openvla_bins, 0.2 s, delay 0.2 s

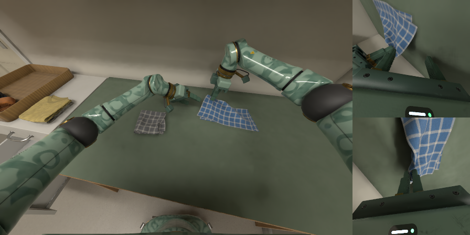R 182 -101 581, -15 63 76, -12 75 -65, 8. L 78 -82 584, 80 23 55, -58 8 81, 74. Base. Head 0 50. Camera 1252, 0 -64 -77

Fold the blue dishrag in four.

128 128 128 128 127 129 9 128 128 128 128 128 128 171 128 128 128 128 128
